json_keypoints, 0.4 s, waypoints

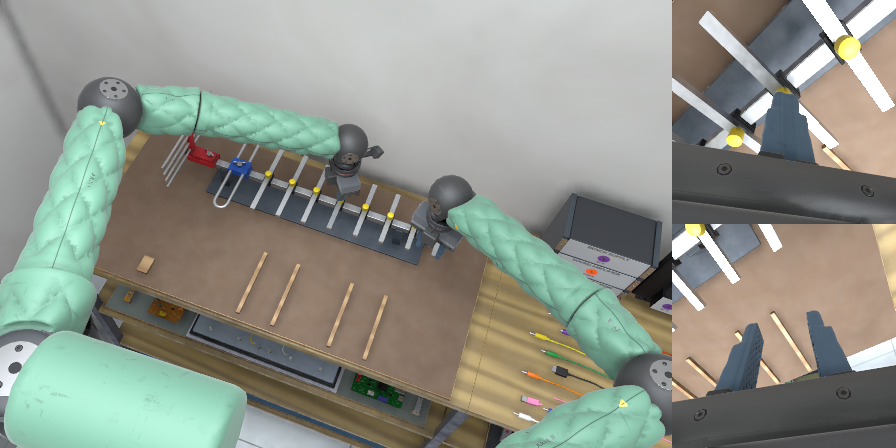R 782 -119 226, 0 0 -100, -11 -99 0, 40. L 846 142 142, 0 0 -100, -71 -71 0, 0. Camera 48 -202 1455, 47 20 -86, 50 -86 7
{"right": {"points": [781.6, -118.5, 346.0, 785.4, -88.8, 226.0, 778.5, -148.4, 226.0]}, "left": {"points": [846.4, 141.9, 262.1, 839.3, 134.7, 142.1, 853.5, 148.8, 142.1]}}

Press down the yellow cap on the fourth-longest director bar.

{"right": {"points": [784.0, -119.0, 343.9, 787.5, -89.3, 223.9, 780.6, -148.9, 223.9]}, "left": {"points": [847.2, 142.1, 258.6, 839.7, 135.0, 138.7, 853.9, 149.1, 138.6]}}
